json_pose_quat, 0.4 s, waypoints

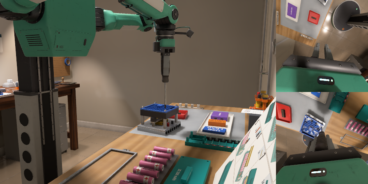R 572 6 247, -1 1 -100, 53 -85 -1, 29. L 415 341 442, 0 -1 -100, -96 -27 0, 18. Base. Camera 877 -852 309, -43 89 -15, 90 44 -1
{"right": {"position": [0.572, 0.006, 0.247], "rotation": [0.006, -0.961, -0.277, 0.006], "gripper": 0.029}, "left": {"position": [0.415, 0.341, 0.442], "rotation": [0.004, 0.797, -0.603, 0.002], "gripper": 0.018}, "base": [0.000, 0.000, 0.000]}

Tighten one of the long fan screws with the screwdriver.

{"right": {"position": [0.572, 0.005, 0.244], "gripper": 0.000}, "left": {"position": [0.415, 0.341, 0.441]}, "base": [0.000, -0.001, 0.000]}
